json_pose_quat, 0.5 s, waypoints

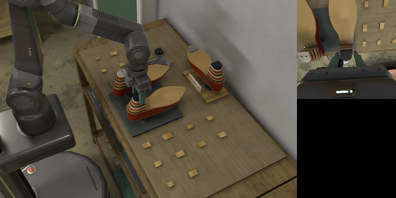R 425 -190 1032, 0 0 -100, 1 -100 0, 46. Base. Camera 106 -908 1919, 29 59 -76, 90 -44 0
{"arm": {"position": [0.425, -0.190, 1.032], "rotation": [0.001, -1.000, -0.004, 0.000], "gripper": 0.046}, "base": [0.000, 0.000, 0.000]}

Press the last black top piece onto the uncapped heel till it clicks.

{"arm": {"position": [0.435, -0.177, 1.056], "rotation": [0.002, -1.000, -0.004, 0.000]}, "base": [0.000, 0.000, 0.001]}
